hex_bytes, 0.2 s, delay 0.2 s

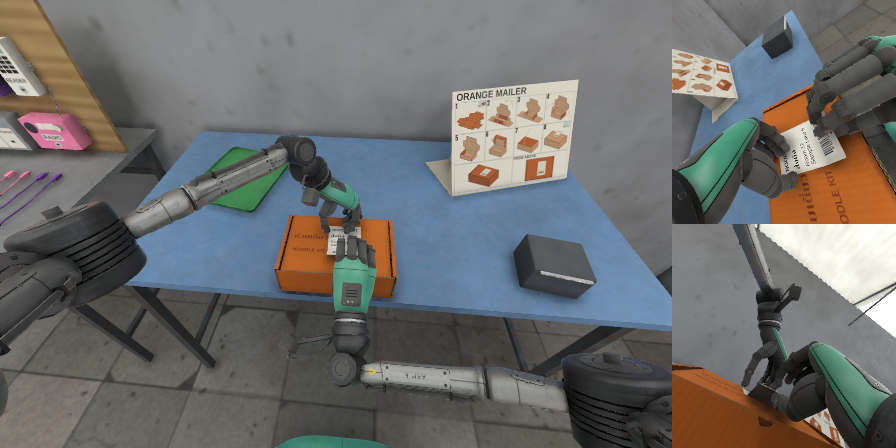R 15 464 365, 1 35 94, 8 -94 34, 21, tips 15 28 124, 21 64 125, 3 64 125, -12 65 122, -27 66 109. L 2 485 450, -14 99 -2, -97 -14 -18, 31, tips 15 -24 124, 21 -70 125, 4 -70 125, -13 -71 121, -27 -72 109. Base. Head 5 44. Camera 586, 0 72 69, 100 0 0

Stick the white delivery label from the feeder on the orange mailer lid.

800800800800800800B8480980D80D80080080080080080080080080080080080080080080080080080097D800800800800800800800800800800800800800800800800800800800800
